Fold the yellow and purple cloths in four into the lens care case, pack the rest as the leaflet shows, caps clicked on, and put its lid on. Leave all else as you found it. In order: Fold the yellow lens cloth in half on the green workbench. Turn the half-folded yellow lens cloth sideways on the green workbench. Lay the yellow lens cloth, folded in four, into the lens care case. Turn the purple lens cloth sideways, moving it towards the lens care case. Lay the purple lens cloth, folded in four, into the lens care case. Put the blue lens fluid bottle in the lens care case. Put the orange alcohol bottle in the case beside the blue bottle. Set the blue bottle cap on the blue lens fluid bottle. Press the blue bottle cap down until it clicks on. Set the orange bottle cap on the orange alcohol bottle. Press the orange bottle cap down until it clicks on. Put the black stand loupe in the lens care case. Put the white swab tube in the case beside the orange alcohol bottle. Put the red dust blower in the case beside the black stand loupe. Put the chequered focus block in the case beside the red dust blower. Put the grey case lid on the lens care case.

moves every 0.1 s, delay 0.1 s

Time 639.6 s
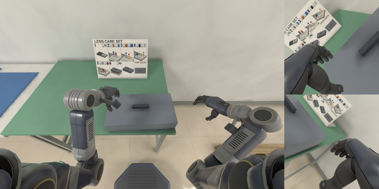C553 R577628320487597522452474584083t515498624i521596625m504596626r487596622l473593608e557634250 L458620328502600509473510404076t515498624i521408625m504408626r487407622l473407608e446634254 E500552

Rt500498500i500502500 L464500494500505500500t500504500i500495500m500496500r500496500l500495498
Rt500496500i500503500m500503500r500504500l499506497 L464500494501505500500t500504500i500496500m500496500r500496500l500496498
L464500494501505499500t500504500i500496500m500496500r500496500
Rt500497500i500503500m501503500r500504500l499506497 L464499493501505499500t500504500i500496500m500496500r501496500l500497498
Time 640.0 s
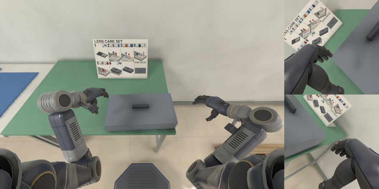C553 R577628320487597522452474584089t515495624i521599625m503599626r487599622l473596607e557634250 L444620326503599510466511406085t515503624i521403625m504403626r487403622l472402606e444633255 E500552

L463499494501505500500t500503500m500496500r501496500
Rt500497500i500503500m500504500r500503500l499506497 L463500494501505500500t500504500i500497500m500496500r500495500l499495497
L464500494500505500500i500498500r500497500
Rt500497499i500502499m500503499r500503500l500505497 L464500494500506500500t500503499i500497499m501496499r500497500l499494497
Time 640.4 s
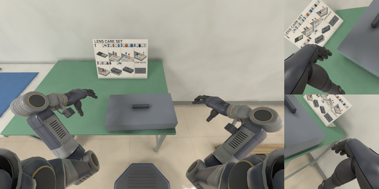C553 R577628320487597522452474584096t515490624i521603625m504603626r487604622l472600604e557634250 L426620324505599511458513410096t515509624i521397625m503398626r488397622l473402605e439632261 E500552

Rm500502500 L466499495501505500500r500498500e479494509
Ri500504499m500502500r500502500 L469499495501504500500t501502499i500497499m500497500r500497500l499495497e474495500
L475500495500504500500e476496496
L482500496l500499499e482497496
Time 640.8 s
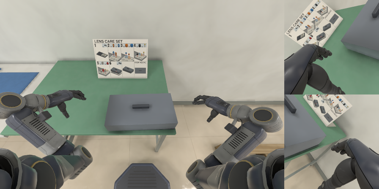C553 R577628320487597522452474584096t515489623i521601626m504606625r487606622l473602604e557634250 L413620322507599512452513413096t515511623i521397625m504394625r488394622l472397603e431630263 E500552

L491500498500501500500t500501500e491499497
hold
hold
L501499499
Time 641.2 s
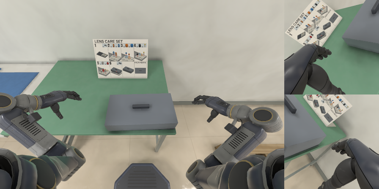C553 R577628320487597522452474584096t515488623i521604625m504606625r487607622l473602604e557634250 L408620321507599511450513415096t515513623i521394624m504393626r488393622l473399604e427629262 E500552

hold
hold
hold
hold
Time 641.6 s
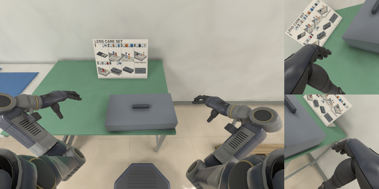C553 R577628320487597522452474584096t515488623i521604625m504606625r487607622l473602604e557634250 L408620321507599511450513415096t515512623i521394624m504393626r488393622l473399604e427629262 E500552

hold
hold
hold
hold
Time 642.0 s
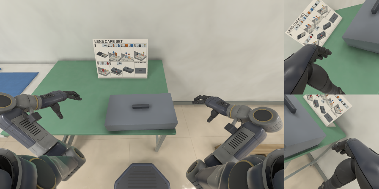C553 R577628320487597522452474584096t515488623i521604625m504606625r487607622l473602604e557634250 L408620321507599511450513415096t515512623i521394624m504393626r488393622l473399604e427629262 E500552

hold
hold
hold
hold
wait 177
done
